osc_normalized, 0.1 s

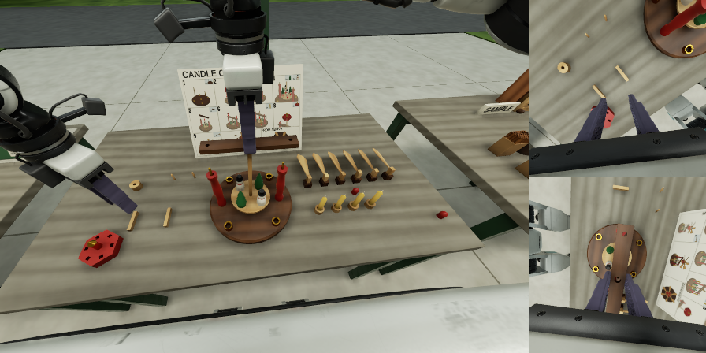R 436 -4 253, 0 0 -100, 100 0 0, 29. L 381 300 148, 0 0 -100, -49 -87 0, 46. Base. Head -6 52. Camera 145 -7 499, 62 -6 -78, -10 -100 0

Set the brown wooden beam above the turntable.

[0.001, -0.001, -0.014, 0.000, 0.000, 0.000, 1.00, 0.000, 0.000, 0.000, 0.000, 0.000, 0.000, 0.29, 0.000, 0.000, 0.000, 0.000, 0.000]
